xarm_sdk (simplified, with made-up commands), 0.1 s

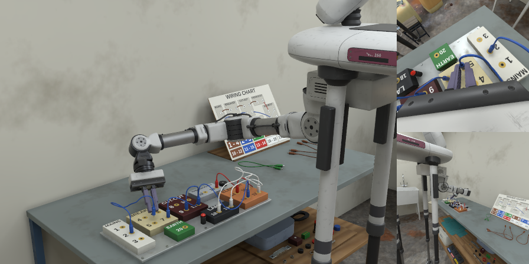R 587 404 82, -64 28 -71, 39 92 1, 10. Base. Camera -550 1242 772, 70 -64 -30, -68 -73 -2
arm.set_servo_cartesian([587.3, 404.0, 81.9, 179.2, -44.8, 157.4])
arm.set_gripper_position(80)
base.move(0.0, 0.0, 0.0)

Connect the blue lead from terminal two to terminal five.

arm.set_servo_cartesian([582.3, 406.0, 71.9, 180.7, -44.6, 156.3])
arm.set_gripper_position(0)
base.move(0.0, -0.1, 0.0)
